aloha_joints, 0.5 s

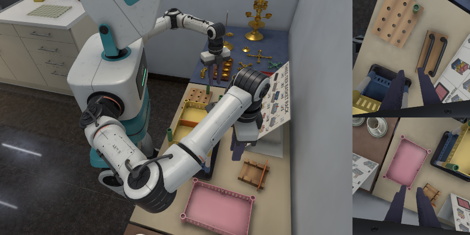R joints 112 53 -88 96 -74 108 -135, 450 -290 384, 0 0 -100, 0 100 0, 24. L joints 82 56 -76 110 90 -93 -17, 442 236 230, 3 -9 -99, 94 34 0, 29. Torso joints 384. Base. Camera 316 -692 969, -6 68 -73, 100 3 -5
[1.425, 0.973, -1.328, 1.914, 1.563, -1.616, -0.290, 0.23, 1.955, 0.932, -1.533, 1.673, -1.297, 1.883, -2.349, 0.19, 0.384, 0.000, 0.000, 0.000]

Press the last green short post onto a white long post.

[1.278, 1.167, -1.367, 1.861, 1.461, -1.503, -0.477, 0.23, 1.951, 0.934, -1.535, 1.677, -1.300, 1.879, -2.348, 0.19, 0.384, 0.000, 0.000, 0.000]
